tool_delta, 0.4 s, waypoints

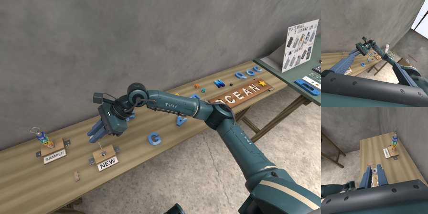R -185 473 247, -69 61 -39, -50 -1 87, 16. L -220 294 -2, 50 7 86, 81 -38 -44, 110. Base. Camera 632, 7 77 63, 100 -9 0

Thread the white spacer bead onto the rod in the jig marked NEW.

R491496499500500500493 L500500500 B500500500
